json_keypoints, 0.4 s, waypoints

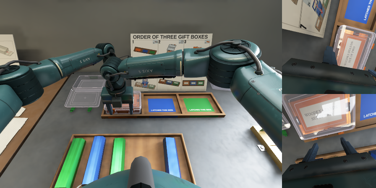R 452 83 62, 3 -1 -100, 1 -100 1, 74. L 613 86 57, 3 -29 -96, -100 -1 -3, 0. Base. Head 0 43. Camera 112 0 478, 73 0 -68, 0 -100 0
{"right": {"points": [447.9, 84.7, 182.0, 450.9, 130.3, 61.5, 452.1, 36.3, 62.7]}, "left": {"points": [608.9, 120.3, 171.5, 602.6, 85.4, 56.5, 622.6, 85.6, 57.0]}, "base": [0.0, 0.0, 0.000], "head": [-0.001, 0.750]}

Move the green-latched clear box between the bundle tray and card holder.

{"right": {"points": [439.7, 84.4, 255.9, 442.6, 129.9, 135.3, 443.9, 35.9, 136.5]}, "left": {"points": [609.6, 120.9, 229.8, 603.2, 86.0, 114.7, 623.5, 86.3, 115.3]}, "base": [0.1, 0.0, 0.000]}
